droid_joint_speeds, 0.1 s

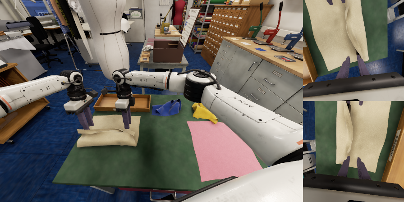R joints 84 5 -92 58 -79 89 -17, 488 4 832, -25 9 -96, 91 -33 -27, 28. L joints 89 20 -103 56 -78 94 105, 533 203 834, -26 9 -96, -91 32 28, 28. Torso joints 324. Base. Head -17 43. Camera 149 -25 1298, 70 -22 -68, -30 -95 0

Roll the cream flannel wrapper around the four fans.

[0.11, 0.12, -0.10, 0.30, -0.27, -0.20, 0.17, 0.74, 0.03, 0.03, 0.05, 0.10, -0.15, -0.35, 0.07, 0.74, 0.000, 0.000, 0.000, 0.00, 0.00, 0.00]
